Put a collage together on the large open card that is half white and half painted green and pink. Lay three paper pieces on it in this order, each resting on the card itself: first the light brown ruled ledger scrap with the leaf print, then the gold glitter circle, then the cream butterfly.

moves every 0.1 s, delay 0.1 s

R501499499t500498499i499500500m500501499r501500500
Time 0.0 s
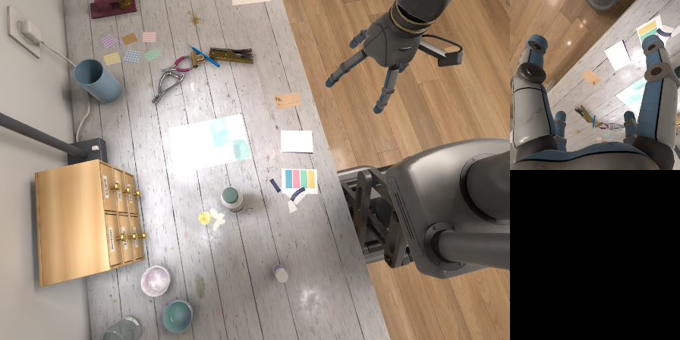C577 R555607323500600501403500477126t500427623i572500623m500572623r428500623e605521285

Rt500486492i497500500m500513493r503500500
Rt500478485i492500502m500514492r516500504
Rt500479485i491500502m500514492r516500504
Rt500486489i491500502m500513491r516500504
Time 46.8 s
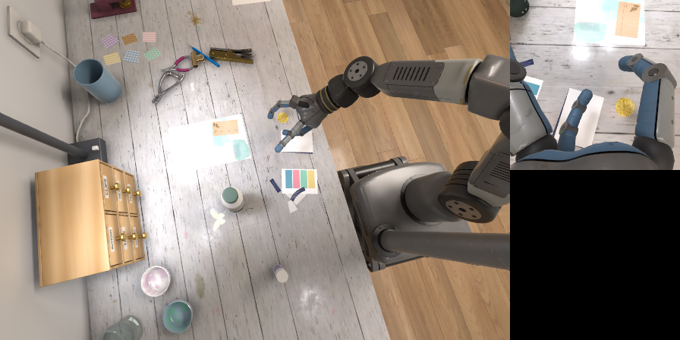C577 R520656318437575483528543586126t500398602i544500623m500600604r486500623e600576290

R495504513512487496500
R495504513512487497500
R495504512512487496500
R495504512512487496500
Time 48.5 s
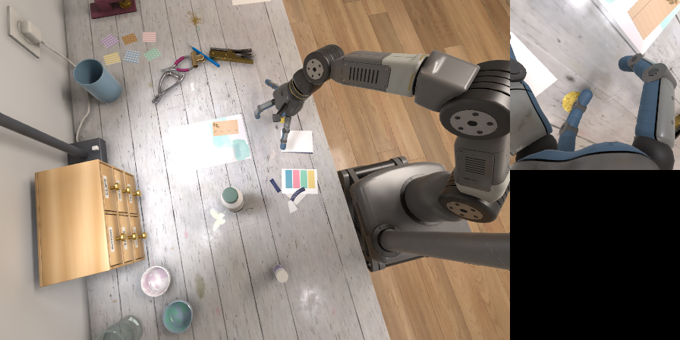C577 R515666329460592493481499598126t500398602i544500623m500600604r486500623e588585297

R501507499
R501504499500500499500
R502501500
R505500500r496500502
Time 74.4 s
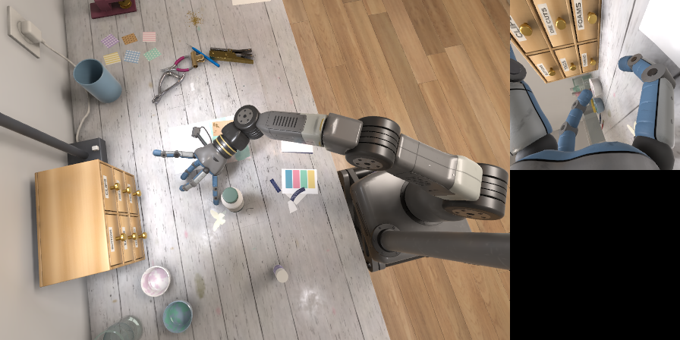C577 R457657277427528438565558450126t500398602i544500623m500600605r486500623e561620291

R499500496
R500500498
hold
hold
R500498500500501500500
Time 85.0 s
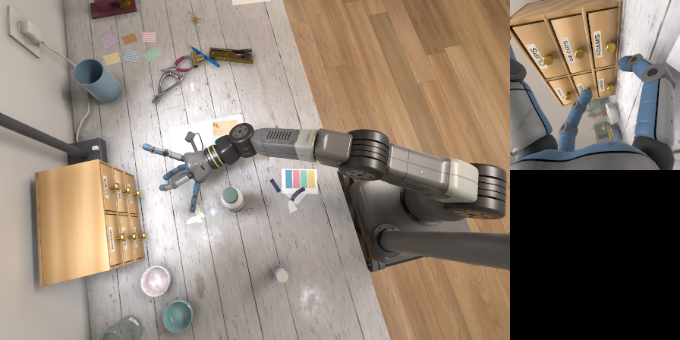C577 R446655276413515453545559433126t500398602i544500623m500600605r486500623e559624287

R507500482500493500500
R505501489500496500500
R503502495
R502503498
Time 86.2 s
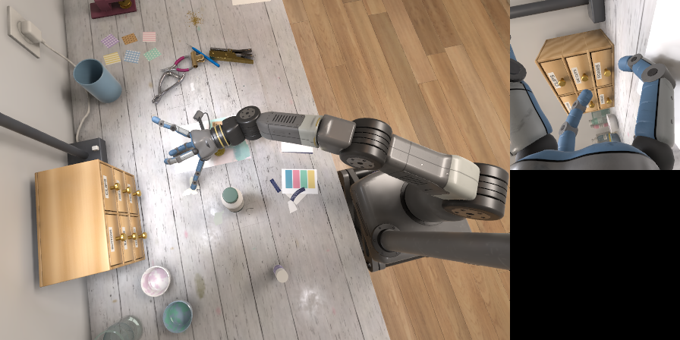C577 R447656297407514465537559428126t500398602i544500623m500599606r486500623e561626294

R501500502501501500500
hold
hold
R517500500
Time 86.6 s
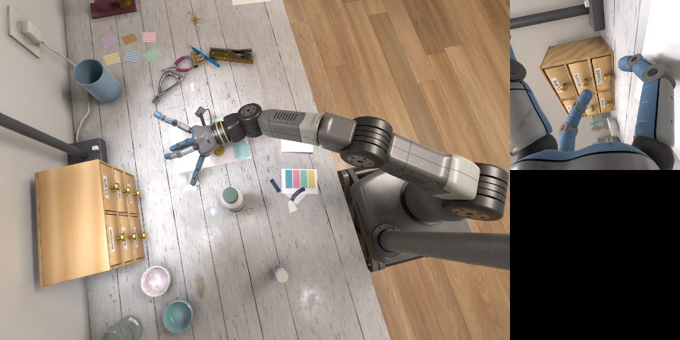C577 R447656297407515466536558427126t500398602i544500623m500599606r486500623e561625294

R535500501
R545499503m500502498
R550499506
R555499508
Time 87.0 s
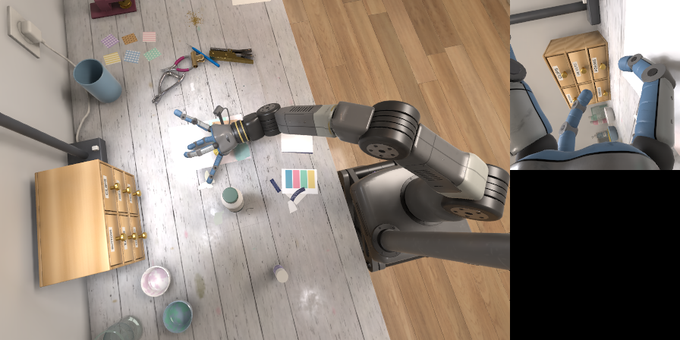C577 R465656300407514466535559427126t500398602i544500623m500596608r486500623e568607296

R557499510m500502498
R550499510
R528499505m500502498
R509499500m500501498
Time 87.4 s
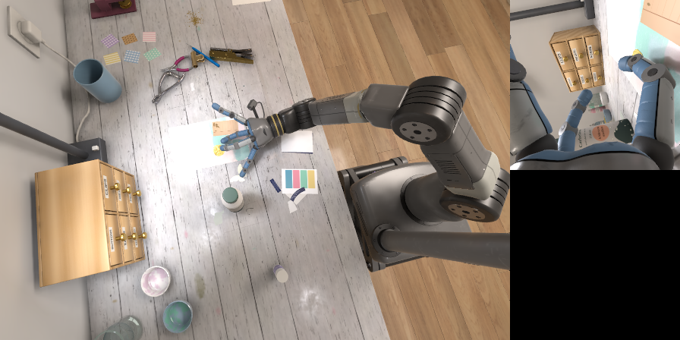C577 R484656304407514466535559427126t500398602i544500623m500596608r486500623e576597299

Rm500501499
Rm500499500
hold
hold
Rm500501499
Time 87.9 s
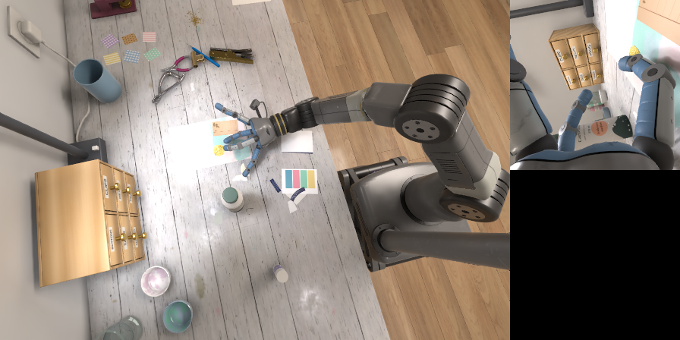C577 R484657303407515466536559428126t500398602i544500623m500595609r486500623e577597299

Rm500504497
hold
Rm500504497
Rm500505495
hold
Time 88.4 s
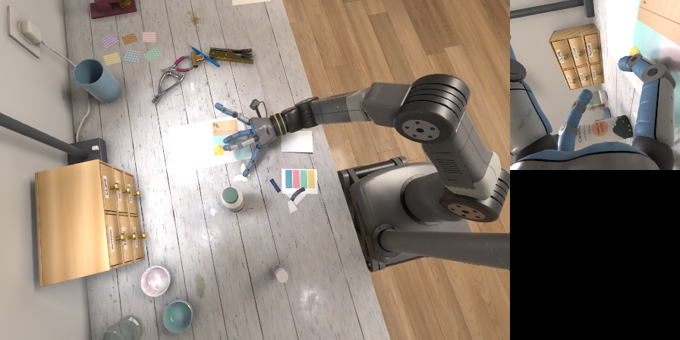C577 R484656304407515466536559428126t500398602i544500623m500596608r486500623e577597299

Rm500504497
hold
hold
hold
Rm500502498
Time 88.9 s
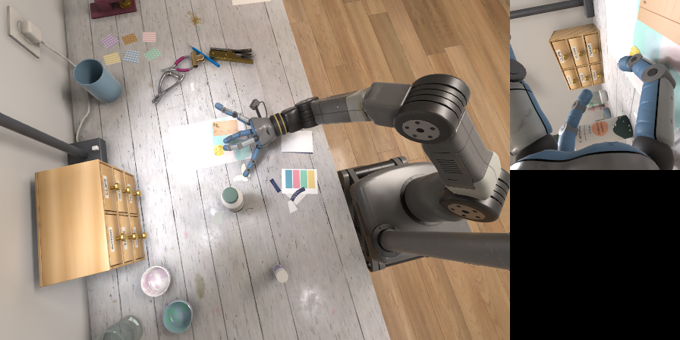C577 R484656304407515466536559428126t500398602i544500623m500597608r486500623e577597299

Rm500501499
R509499502m500500499
R530499508m500499500
R542499519
R536498533m500503498
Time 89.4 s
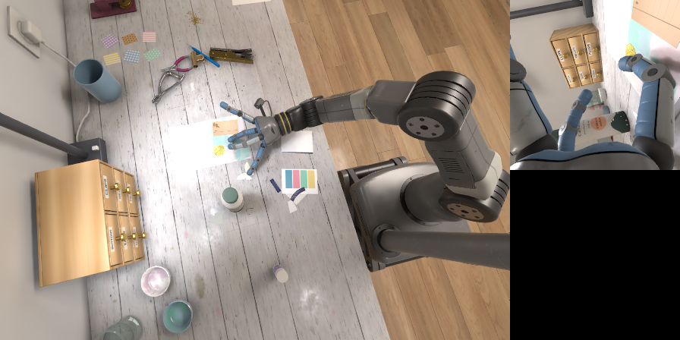C577 R492657306407515466536559428126t500398602i544500623m500594609r486500623e581594302

R522498544m500504497
R510499551
R504499555500500501500m500503498
R506499555
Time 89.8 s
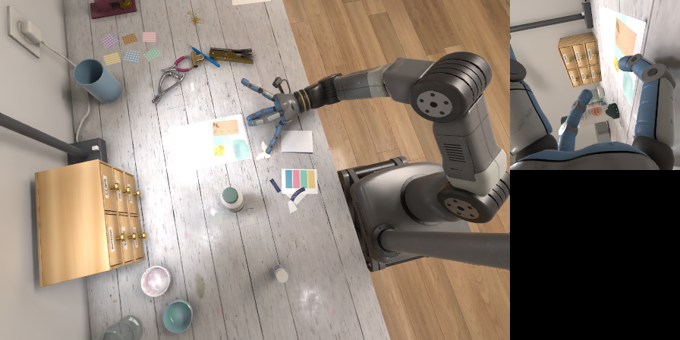C577 R500656327407515466536559428126t500398602i544500623m500597607r486500623e586600313

R508499545
R505499523m500500499
Rm500499500
R500499499m500499501
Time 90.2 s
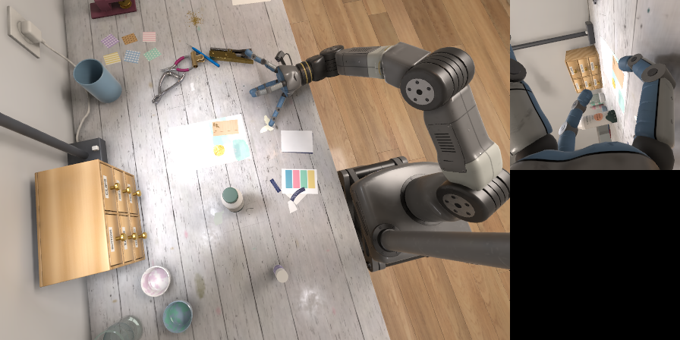C577 R503657342407514465536558427126t500398602i544500623m500598607r486500623e588605319

Rm500497502
Rm500499500
Rm500500499
R500495499m500503498
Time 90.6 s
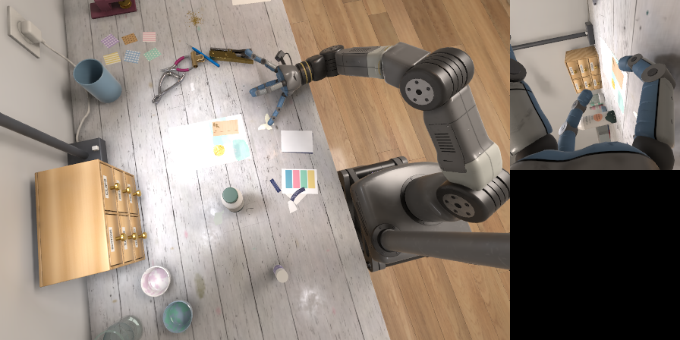C577 R502657342407514466536559428126t500398602i544500623m500595609r486500623e588605319

R500492499
R494493496
R486497493m500501499
R488501494
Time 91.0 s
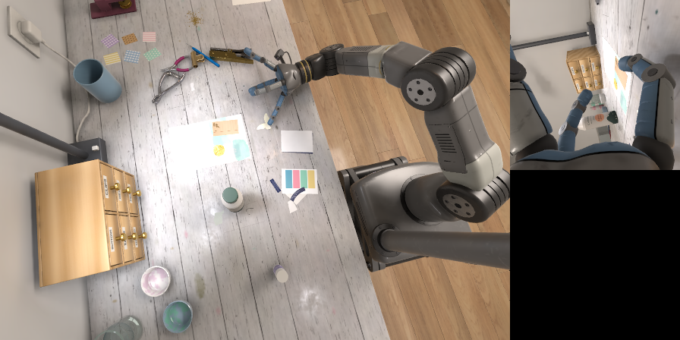C577 R501655341407514466536559428126t500398602i544500623m500598607r486500623e587604318

R496504497
R501503499
R503501500
R520500504
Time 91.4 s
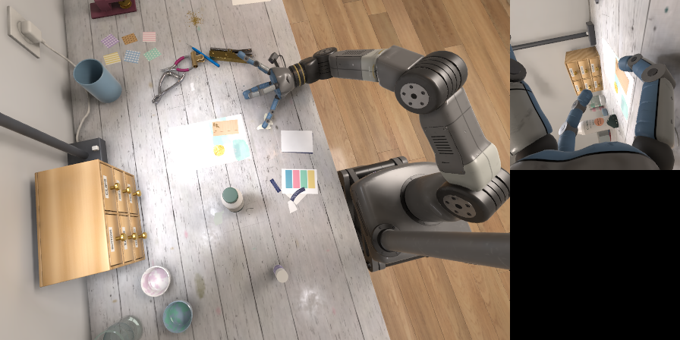C577 R498656340407514466536559428126t500398602i544500623m500597607r486500623e586606318

R542499509
R554498514
R555498516m500503498
R550499515m500503498
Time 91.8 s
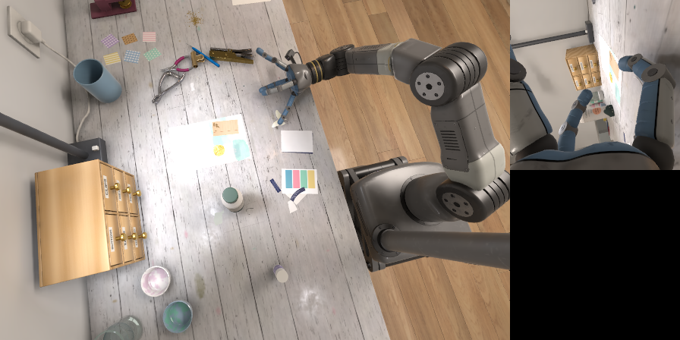C577 R513657344407514466535559427126t500398602i544500623m500597607r486500623e593602320

R543499512
R532499508m500500499
R521499505m500502498
R511499502m500503497
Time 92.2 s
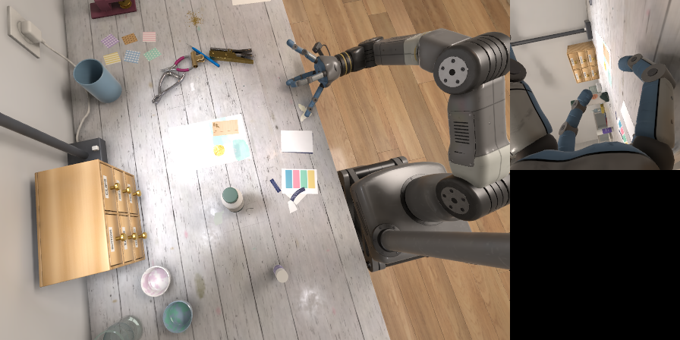C577 R532657350407514466535559427126t500398602i544500623m500597608r486500623e604600324

Rm500505495
Rm500503497
hold
hold
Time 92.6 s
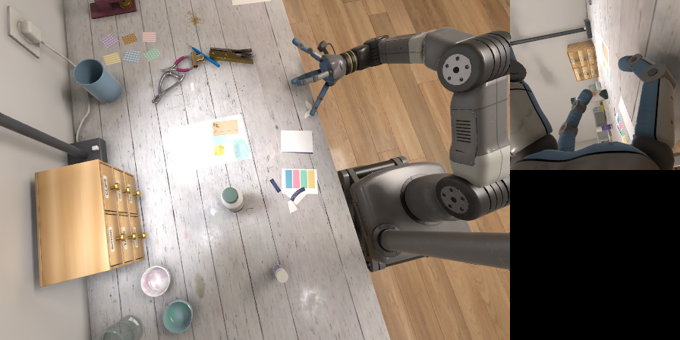C577 R533657350407514466536559428126t500398602i544500623m500598607r486500623e604600325

R500496499
R499493500
R496494505
R492497512
R493501511
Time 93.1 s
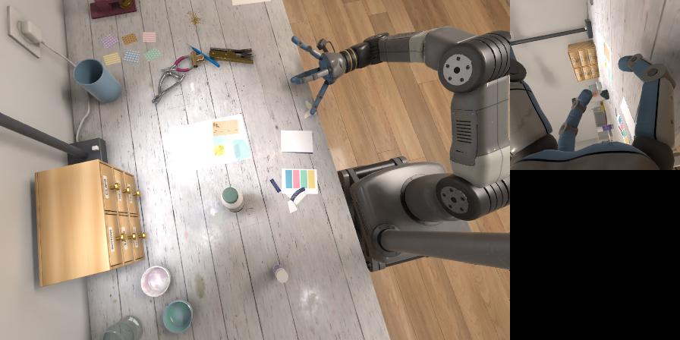C577 R532655352407515466536559428126t500398602i544500623m500600605r486500623e603601325

R497505505
R500504501
hold
R506500500
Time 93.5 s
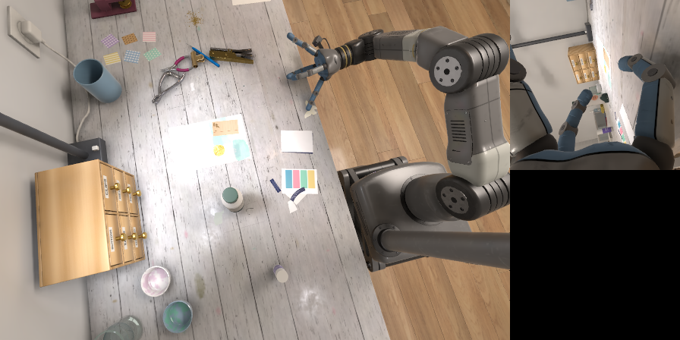C577 R530656355407514466536559428126t500398602i544500623m500599606r486500623e603603326

R511500501
R512499501
R510499501m500502498
hold
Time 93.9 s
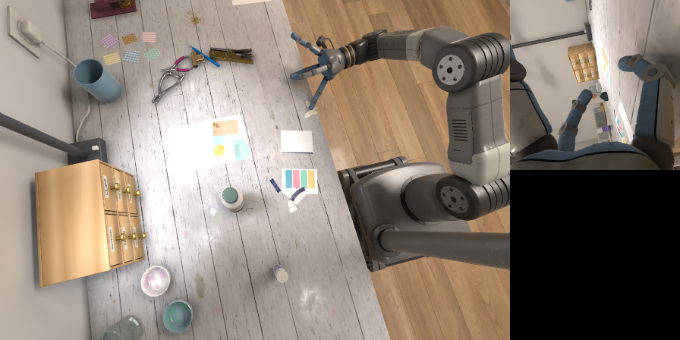C577 R534657355407515466536559427126t500398602i544500623m500597607r486500623e605603327

hold
Rm500502498
hold
R502499499
R505499500
R509499501
